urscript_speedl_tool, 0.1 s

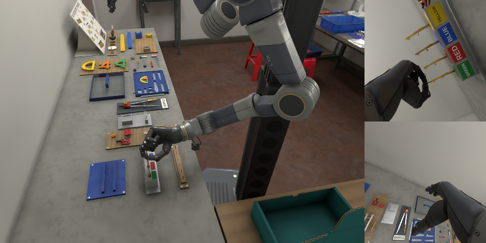R -181 231 906, 0 100 0, -100 0 7, 96, tips 15 -12 123, 21 106 124, 4 106 125, -13 107 122, -28 104 102. L -111 571 536, -48 16 -87, 88 2 -48, 0, tips 18 -39 106, 20 -51 107, 6 -44 64, -10 -41 57, -22 -41 52. Base. Camera 700, 0 62 78, 100 0 0

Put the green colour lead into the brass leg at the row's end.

speedl(in_tool([0.000, 0.000, 0.000, 0.00, 0.00, 0.00]), a=5) # right
rq_move(0) # right
set_thumb([0.000, 0.000, 0.000]) # right
set_index([0.000, 0.000, 0.000]) # right
set_middle([0.000, 0.000, 0.000]) # right
set_ring([0.000, 0.000, 0.000]) # right
set_little([0.000, 0.000, 0.000]) # right
speedl(in_tool([0.012, 0.000, 0.002, 0.00, 0.00, 0.00]), a=5) # left
rq_move(255) # left
set_thumb([0.000, 0.000, 0.000]) # left
set_index([0.000, 0.000, 0.000]) # left
set_middle([0.000, 0.000, 0.000]) # left
set_ring([0.000, 0.000, 0.000]) # left
set_little([0.000, 0.000, 0.000]) # left
set_base([0.000, 0.000, 0.00])
